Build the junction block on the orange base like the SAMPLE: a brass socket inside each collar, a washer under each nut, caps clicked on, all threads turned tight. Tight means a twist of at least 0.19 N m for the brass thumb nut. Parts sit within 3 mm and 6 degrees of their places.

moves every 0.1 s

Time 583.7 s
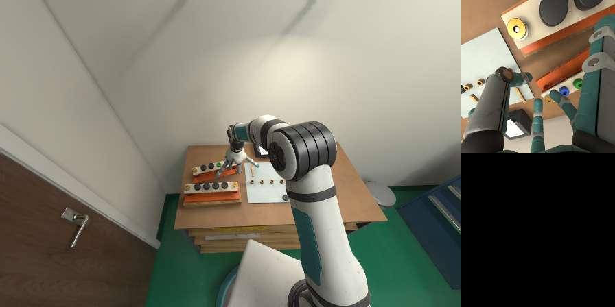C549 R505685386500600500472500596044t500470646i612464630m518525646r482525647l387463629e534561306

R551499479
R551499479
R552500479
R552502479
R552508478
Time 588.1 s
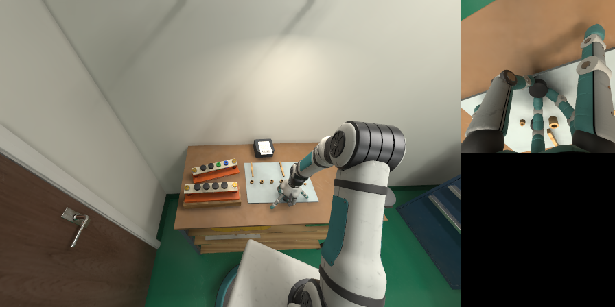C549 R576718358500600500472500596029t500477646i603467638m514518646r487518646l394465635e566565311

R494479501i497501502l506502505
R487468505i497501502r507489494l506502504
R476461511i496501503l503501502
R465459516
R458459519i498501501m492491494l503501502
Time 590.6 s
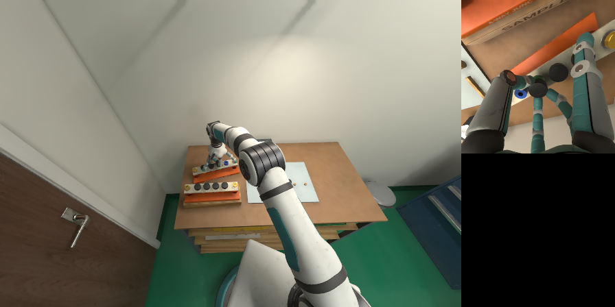C549 R481696403501600500469500595029t500477646i595469643m513518646r487518646l404468642e519589319

hold
R501499499
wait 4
R501498498
hold
Rm492491494r507489494
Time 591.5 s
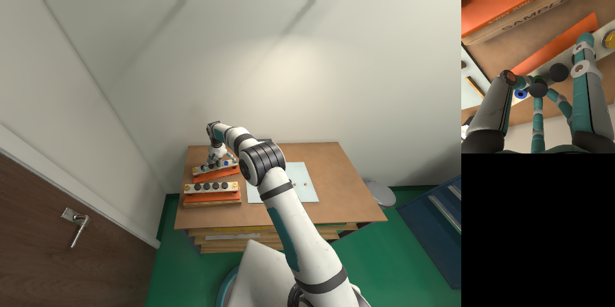C549 R481696403500600500469500595029t500477646i595469643m514518646r487518646l404468642e519589319

hold
hold
R501502499
R501505499
R501506499
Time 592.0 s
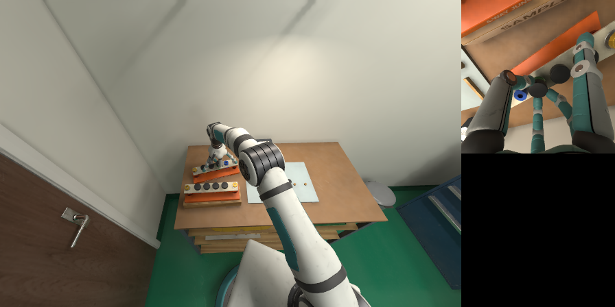C549 R481698403500600500469500595029t500477646i595469643m513518646r487517646l404468642e519590319

R501504499
R501503499
R501502498
R501502498
R501501498
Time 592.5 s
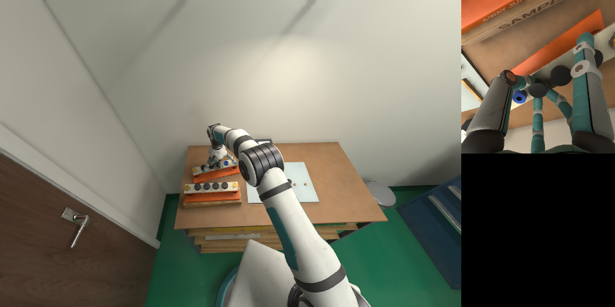C549 R481700403500600500469500595029t500477646i595469643m513518646r487517646l404468642e519591320

hold
hold
Rt500510495i504499498m495493496r506492495
Rt500503499i501500499m498497499r502497499
R501498498t500499500i499500500m500501500r499500500
Rr499500500
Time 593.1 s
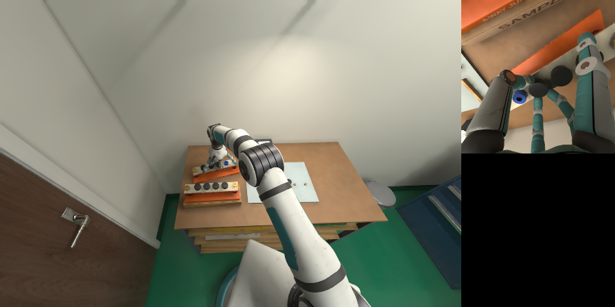C549 R481700403500600500469500595031t500476646i595469643m514519646r487518647l404468642e519591320

Rt500499500i500500501m500500499r499500500
Ri501500500m500500499r500500499
R500498499t500497500i504499498m502502500r498503500l497499498
Rt500496500m503504500r496505500
R500497499i503499498l496499498
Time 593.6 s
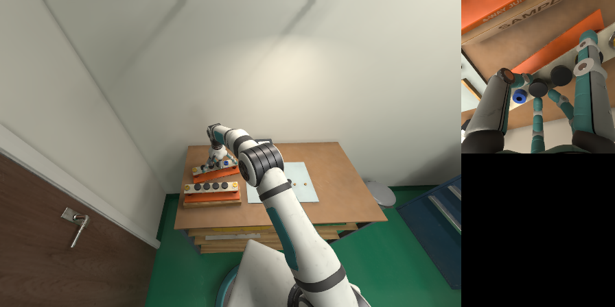C549 R481700403500600500469500595040t500472646i598468641m516523646r484522647l402468641e519591320

R501495498i507497495l492497494
R501490498t500499500i506498496l490497492
R502486498i510497492l491497493
R506486498t500499501i506498495
R513489497500502500500i506498495l496499497
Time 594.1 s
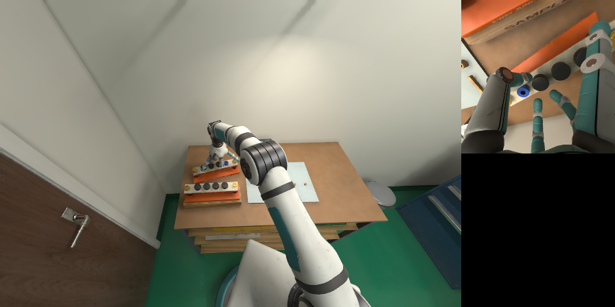C549 R483695403500600500469500595044t500470647i608465634m517524646r482524647l391464633e520587319

R524494494500504500500i505498495m500500501l496499496
R533497493500505500500l497499497
R543498491500507500500i503499497l496499496
R549498489500509500500l496499496
R552498489500511500500
